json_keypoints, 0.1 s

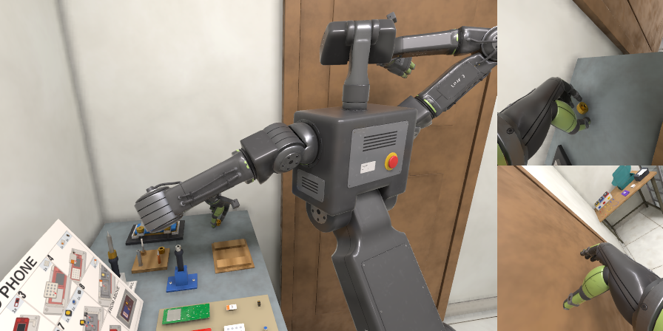R 216 -383 585, 82 -55 -14, -57 -80 -20, 96, tips 15 -12 123, 21 106 124, 4 106 125, -13 107 122, -28 104 102. L 417 245 19, 23 17 -96, -57 82 1, 24, tips 15 -20 124, 15 -74 125, 6 -44 74, -10 -40 66, -22 -39 59. Base. Camera -529 609 578, 84 -45 -32, -48 -88 -2
{"right": {"points": [117.0, -317.2, 602.7, 248.7, -337.3, 597.2, 182.5, -429.6, 573.6], "thumb": [14.9, -12.0, 123.1], "index": [21.1, 105.7, 124.2], "middle": [3.9, 106.3, 125.3], "ring": [-12.5, 106.7, 121.6], "little": [-28.1, 104.4, 102.2]}, "left": {"points": [389.3, 225.3, 133.7, 404.3, 263.4, 18.8, 429.5, 227.1, 18.6], "thumb": [14.8, -19.6, 124.2], "index": [15.2, -74.2, 125.0], "middle": [6.2, -43.5, 74.0], "ring": [-9.7, -40.0, 65.8], "little": [-21.5, -39.4, 59.2]}, "base": [0.0, 0.0, 0.000]}

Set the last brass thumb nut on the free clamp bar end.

{"right": {"points": [116.9, -317.2, 602.9, 248.5, -337.4, 597.2, 182.2, -429.6, 573.7]}, "left": {"points": [405.1, 236.5, 137.5, 405.3, 264.1, 18.6, 430.3, 228.0, 18.4], "thumb": [14.6, -19.7, 124.3], "index": [15.1, -74.2, 125.0], "middle": [6.1, -43.6, 74.1], "ring": [-9.7, -40.1, 65.6], "little": [-20.9, -39.9, 58.5]}}
